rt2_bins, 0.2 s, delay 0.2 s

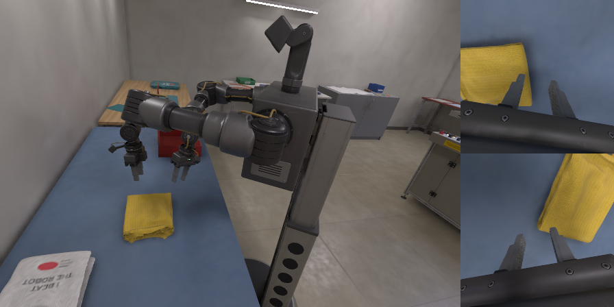R 434 45 109, 13 24 -96, 33 90 28, 42. L 598 107 110, -10 0 -99, 30 -95 -3, 41. Base. Camera 7 814 714, 23 -86 -46, -94 -32 12

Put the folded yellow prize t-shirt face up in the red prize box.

0 129 128 127 132 135 101 157 129 131 127 130 129 134 153 128 128 128
